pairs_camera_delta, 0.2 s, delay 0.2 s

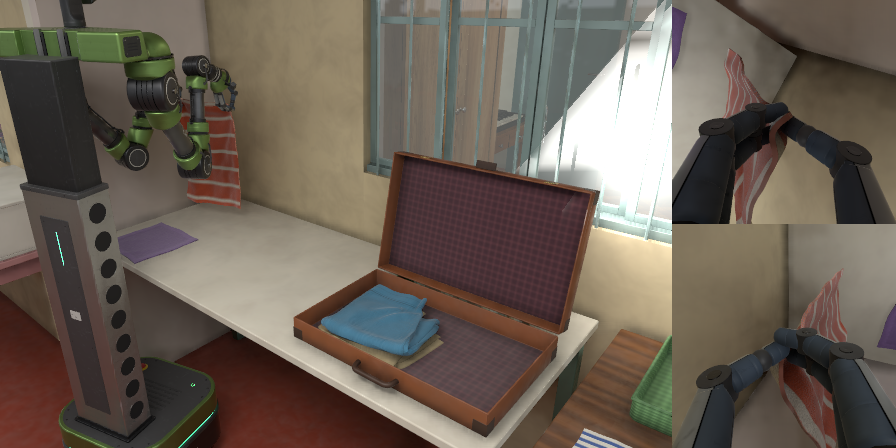R -405 -450 2171, 21 68 70, -54 68 -50, 0, tips 0 -4 141, 12 0 142, -12 8 145. L -637 -489 2279, 21 68 70, 24 -73 64, 0, tips 0 4 141, 12 -5 144, -12 -8 144. Base. Camera 1699, -2 -92 -39

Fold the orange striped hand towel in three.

R: thumb thumb_x=+0 thumb_y=+20 thumb_z=-13 index index_x=+0 index_y=-13 index_z=-7 middle middle_x=+0 middle_y=-23 middle_z=-12 | L: position x=+0 y=+0 z=+0 thumb thumb_x=+0 thumb_y=-21 thumb_z=-14 index index_x=+0 index_y=+17 index_z=-9 middle middle_x=+0 middle_y=+20 middle_z=-10 | base forward=+0 left=+0 turn_left=+0.0
